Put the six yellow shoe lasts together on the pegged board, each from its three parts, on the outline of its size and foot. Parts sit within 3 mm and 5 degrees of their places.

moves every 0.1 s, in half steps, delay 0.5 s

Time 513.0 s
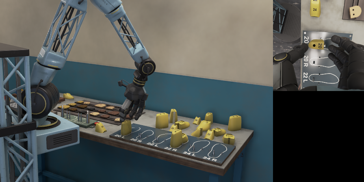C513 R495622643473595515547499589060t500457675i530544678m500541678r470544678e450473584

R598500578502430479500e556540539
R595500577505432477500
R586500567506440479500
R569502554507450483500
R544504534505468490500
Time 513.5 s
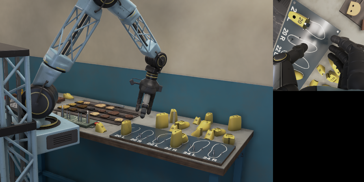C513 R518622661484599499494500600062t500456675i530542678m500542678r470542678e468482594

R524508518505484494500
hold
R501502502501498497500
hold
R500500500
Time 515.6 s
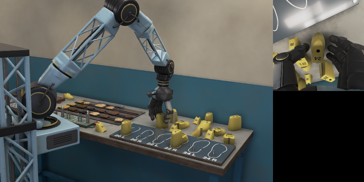C513 R539636677500600500446500584053t500461676i530538678m500538678r470537678e485496603

Rt500505500m500496499
Rt500506500m500494499
Rt500507499m500492498
Rm500490498
Rt500506498m500488497
Rm500487496
hold
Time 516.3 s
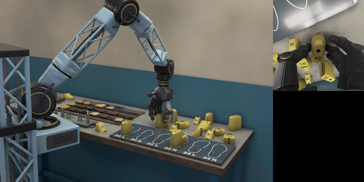C513 R539635677500600500446500584032t500471677i530538678m500527679r470537678e485496603

hold
R501482497
R502460493
R509428476500496500500
R515404455500492500500
R529400426500488500500
R535414403500486500500
R539446391500484500500
R541474389500484500500e490488434
R541490391498482501500
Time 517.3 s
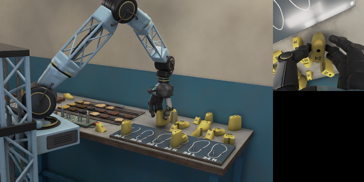C513 R540626674500600500445500583031t500471676i530538678m500526679r470537678e479491598

R541498389498482501500
R539498391500482500500
R539498389500484500500
R541498389500484500500
R541500389498484501500
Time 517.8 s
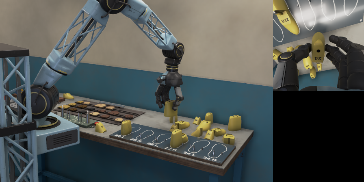C513 R549611649501600500434500575031t500471676i530538678m500526679r470538678e474485581

R541506389497482499500
R540516393499482498500
R535540405500486500500
R528558422500490500500
R519558452497492499500
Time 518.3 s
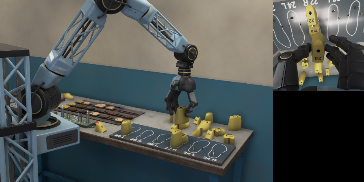C513 R560611621500600501423500564031t500471676i530538678m500526679r470538678e474486567

R507538477e519520481
R500518494e510510491
R499504498500500500500e503504497
Re499498503
hold
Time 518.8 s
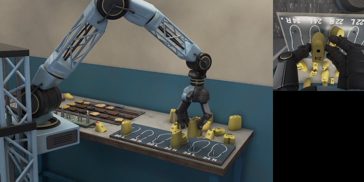C513 R569621596500600500416500554031t500471676i530538678m500526679r470538678e480492556

hold
R500498500
R500500500
R498504501501500497500
R498510501503500497500
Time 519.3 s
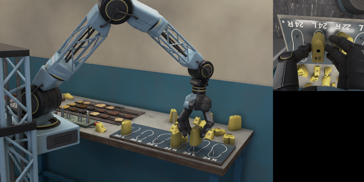C513 R570625595500600499415500552031t500471676i530538678m500526679r470538678e481493555

R497512499
R499516498
R500520500
R500522500
R500520500
R500514500
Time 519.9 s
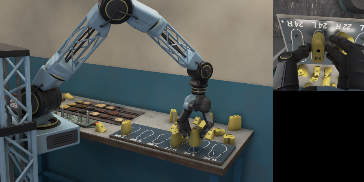C513 R569626595501600501415501552031t500471676i530538678m500526679r470538678e481494554

hold
R498500501
hold
hold
Rt500486500m500510500
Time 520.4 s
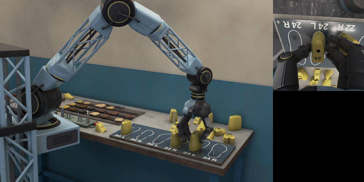C513 R569632595501600501415501552031t500471676i530538678m500526679r470538678e484496554

Rt500483499
Rt500483499m500510500
R500502500t500495499m500504500
Rt500504500m500499500
Rt500507500
Rt500506500m500498500
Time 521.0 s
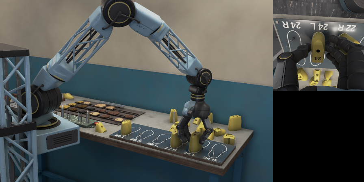C513 R569632595502600501415501552045t500462676i530538678m500531678r470538678e484496554

Rt500504500
Rm500499500
hold
hold
R500480500t500498500m500504500
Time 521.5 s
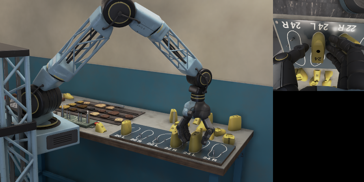C513 R569633595502600501415501552049t500461676i530538678m500533678r470538678e484496554

R500462500t500494500i500503500m500508500r500503500
R502454506t500492500i500506500m500510500r500506500
R507464515t500493500
R517480541
R526492569
R535500598
R542502615498498501500
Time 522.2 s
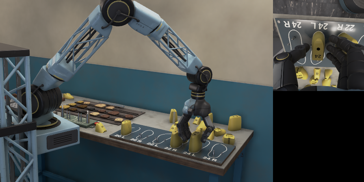C513 R569628595502600501415501552054t500460676i530539678m500538678r470539678e481493555

R545500622
R545500624500498500500
R545500624
R545500624500498500500
R543502625
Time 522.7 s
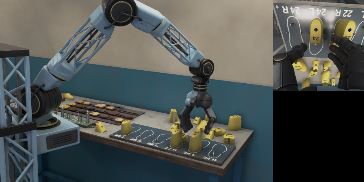C513 R575624611501600501415501552065t500455676i530543678m500543678r470543678e488498564

R545500624
R545500622e544568581
R544504620500498500500
R539518605
R531530587
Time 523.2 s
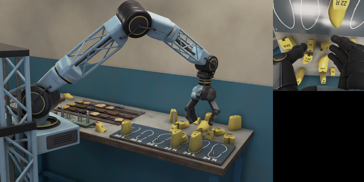C513 R587624642500600500414500551065t500455676i530543678m500543678r470543678e502511583

R519536555
R510534526
R505520509
hold
hold
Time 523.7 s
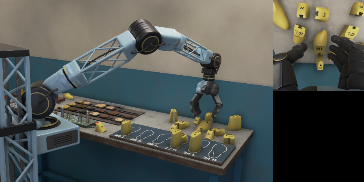C513 R597626672499600500413499550065t500455676i530543678m500543678r470543678e511530604

hold
R497512499
R496526499
R496536499
R499536498
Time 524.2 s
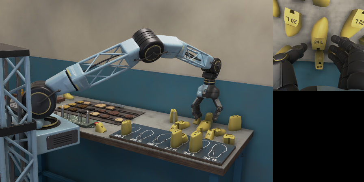C513 R599631678500600500413500550065t500455676i530543678m500543678r470543678e513534608

R500528500
R500518500
R500508500
R499502498
hold
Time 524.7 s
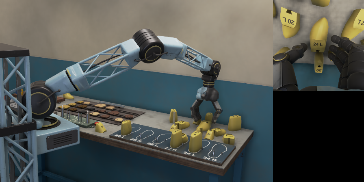C513 R599637678500600500413500550065t500455676i530543678m500543678r470543678e514535608

hold
Rt500509500m500490500
Rm500488500
hold
hold
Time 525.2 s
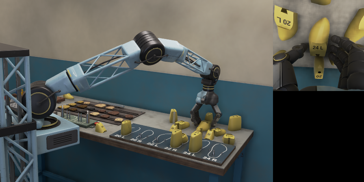C513 R599640678500600500413500550065t500455676i530543678m500543678r470543678e514536608

Rt500503500m500493499
Rt500505500m500490498
Rt500507500m500488498
Rt500508499m500486497
Rt500509499m500485496
Rt500510498m500484496
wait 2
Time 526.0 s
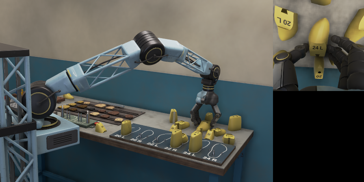C513 R599640678500600500413500550047t500462677i530543678m500532679r470543678e514536608

R499482498500502500500
R499460496500506500500
R495428485500520500500
R490410469500540500500
R484404450500564500500
R480416437500580500500
R478448429501590502500
R477478426501594502500e466442465
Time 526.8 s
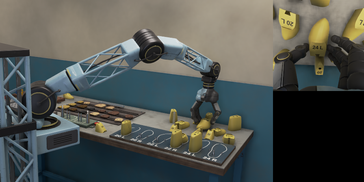C513 R598633676500600500417500555047t500462677i530543678m500532679r470543678e512532607

R479496425501596502500
R477498426501596502500
R476498424499596503500
R476498424498594501500
R477498426500594500500
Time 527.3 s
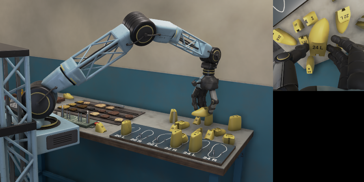C513 R594616661500600501472499596047t500462677i530543678m500532679r470543678e502513599

R477496427500594500500
R477498426501596502500
R477500426501596502500
R477500426500596500500
R477496426498594501500
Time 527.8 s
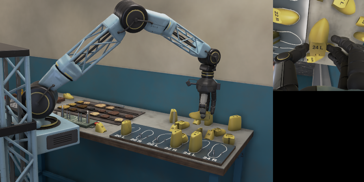C513 R588617642501600501553499584047t500462677i530543678m500532679r470543678e492501595

R477498427498594501500
R477498427500592500500
R480498435500582500500e477482495
R484498448500566500500
R489500466500544500500
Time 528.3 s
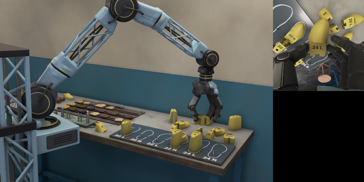C513 R582616622502600501599498515047t500462677i530543678m500532679r470543678e483493594

R495498485500522500500
R496498495498508501500
R499500498
hold
hold
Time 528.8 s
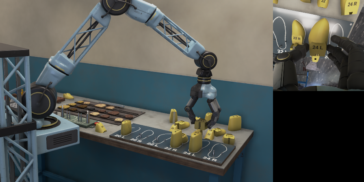C513 R578616608502600500588498452047t500462677i530543678m500532679r470543678e478489594

R500502500506498498500
R500506500509498495500
R499510498507500496500
R498514501504500499500
R498518501
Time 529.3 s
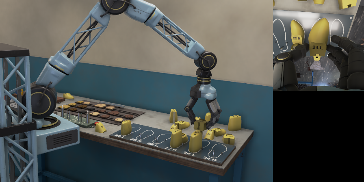C513 R577616607502600499586498449047t500462677i530543678m500532679r470543678e478489594

R499520496
R499522496
R499528498
R500534500
R497536499
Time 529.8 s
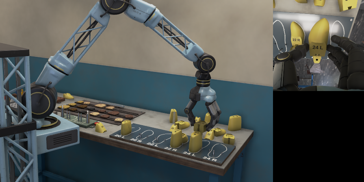C513 R577620607504600504586499449047t500462677i530543678m500532679r470543678e478489592

R497536499
R499536498
R500534500
R498532501
R498524501
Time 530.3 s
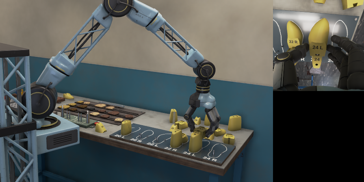C513 R577628606503600504586499449047t500462677i530543678m500532679r470543678e482491592

R500516500
hold
hold
hold
Rt500501499m500498499
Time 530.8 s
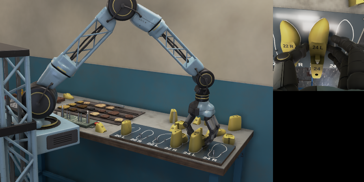C513 R577636606503600504586499449047t500462677i530543678m500532679r470543678e485495593

Rm500499500
Rt500501500
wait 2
Rt500497500m500502500
Rt500498499
Rm500502500
R500502500t500499500m500502500
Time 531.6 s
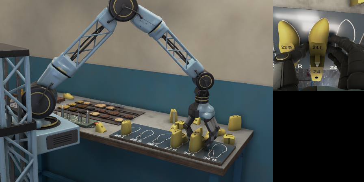C513 R577637606504600504586499449052t500460676i530543678m500535679r470543678e486495593

Rt500498500
hold
Rm500501499
Rm500501499
hold
Rm500501500
Rm500501500
hold
R500496500t500502500i500498500m500499500r500498500
R500480500i500495500m500499500r500495500
R501460502i500495500
R504434505t500502500i500499500r500499500
R511420513502504499500t500506499i500498500m500497500r500499500
R529434533504508499500t500501500m500501500r500498500
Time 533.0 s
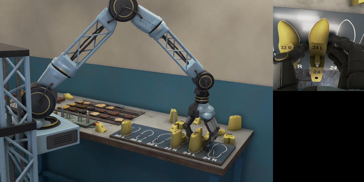C513 R577637606504600504586499449057t500458676i530543678m500538678r470543678e486495593

R551460555508512498500m500501500
R571488578510516497500
R583498591511520495500
R587500598510522493500
R590502600512522492500e549556535
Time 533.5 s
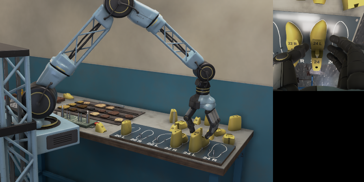C513 R579623608504600505585499447051t500462676i530539678m500536678r470539678e480491593

R590502600512522492500e549558535
R589502598512522490500e547562538
R590502600512522490500e543566545
R589502602512522490500
R590502600511522488500
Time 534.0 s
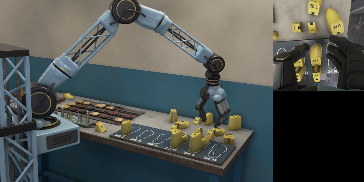C513 R598620630509599512576501435053t500461676i530538678m500537678r470538678e491502602

R587502598511520488500
R577502587509518489500
R564502570507516489500
R540500546506510492500
R522500523503506495500
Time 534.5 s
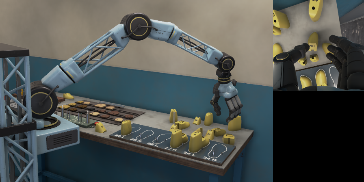C513 R621620655518597518562504421053t500461676i530538678m500537678r470538678e503521614

R510500505
hold
hold
hold
R498522501502500499500
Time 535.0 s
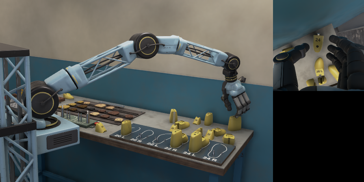C513 R636620673527594521551505414053t500461676i530538678m500537678r470538678e510537623

R498546501502502499500
R497564499
R498562501
R498548501
R500534500
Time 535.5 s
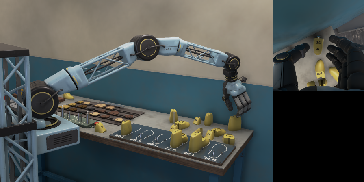C513 R637620673528594521551504414053t500461676i530538678m500537678r470538678e510538623

R499516498
hold
R500498500
hold
Rt500510500m500489500
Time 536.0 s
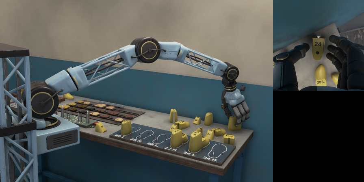C513 R637634674528594521550505414053t500461676i530538678m500537678r470538678e511541623

hold
Rt500509500m500489500
Rm500492500
Rt500504500
Rt500505499m500491499
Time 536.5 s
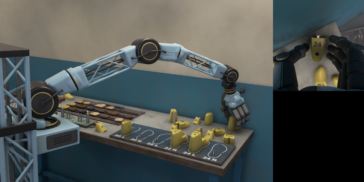C513 R637636673528594521550505414053t500461676i530538678m500537678r470538678e511542623

Rt500507499m500489498
Rt500509498m500486497
Rt500511497m500485495
Rt500512496
Rt500514495
hold
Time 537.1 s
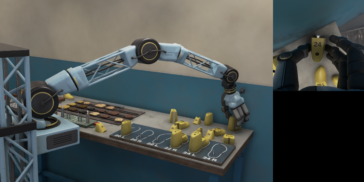C513 R637635674528594521550505414032t500469677i530538678m500524679r470538678e511541623

hold
R499482498
R496460493
R487426473499496498500
R471404448500492500500
R458410419500488500500
R447436397500484500500
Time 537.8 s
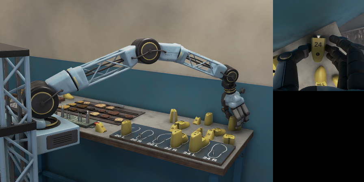C513 R637635673528594521550505414031t500471676i530538678m500526679r470538678e511541623

R439468385500480500500
R435486378501480502500
R434496376499480503500
R436498375499480503500
R434496376500480500500
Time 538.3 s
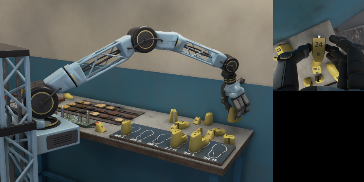C513 R630618661528593523555504417031t500472675i530538678m500526679r470538678e503520613

R434496376500480500500e463452409
R433498374499480503500
R436498375499480503500
R436498375501482502500
R436500377500482500500
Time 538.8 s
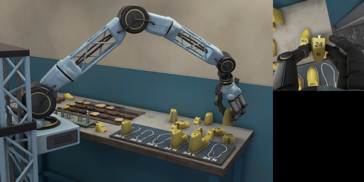C513 R614615630523593527569503428031t500472675i530538678m500526680r470538678e493502591

R443516392500482500500
R454536412499486503500
R469544443499490503500
R484536469
R493520490
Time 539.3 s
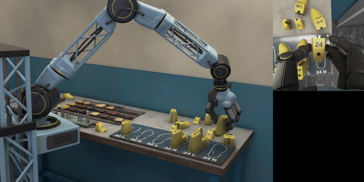C513 R598616599519593530580503440031t500472675i530538678m500526680r470538678e483493571

hold
hold
hold
R498500501499502498500
R496504501498504494500
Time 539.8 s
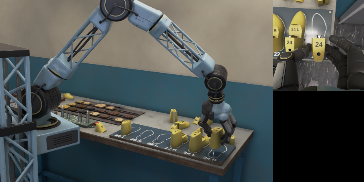C513 R589624582516594532586503448031t500472675i530538678m500526680r470538678e483494562

R496510501498504494500
R498514501
R500520500
R500522500
R498520501
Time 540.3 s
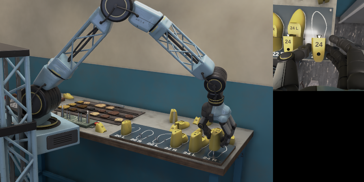C513 R589625582517594531585502448031t500472675i530538678m500526680r470538678e483493563

R500518500
hold
hold
R497498499
hold
